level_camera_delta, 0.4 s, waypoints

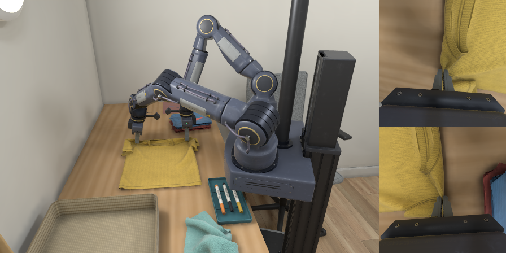R -26 667 1235, 0 100 0, -8 0 100, 3. L -271 666 1213, -16 98 14, 8 15 -99, 4. Base. Camera 1473, -1 44 90, 100 2 0

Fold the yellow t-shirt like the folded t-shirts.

R500501503500500500511 L500501502501500502514 B500500500
